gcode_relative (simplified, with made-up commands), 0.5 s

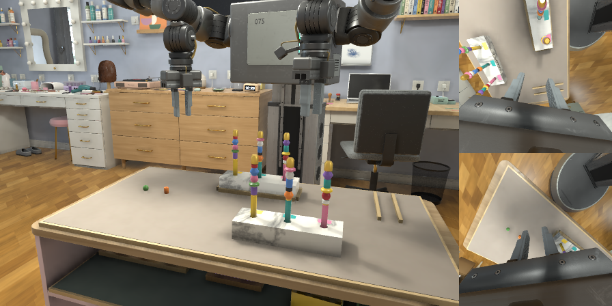R 417 -183 216, -1 -1 -100, -87 49 1, 26. L 435 208 248, 0 0 -100, -97 26 0, 45. Base. Camera 1245 423 355, -85 -46 -25, -48 88 0

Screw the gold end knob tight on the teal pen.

M2
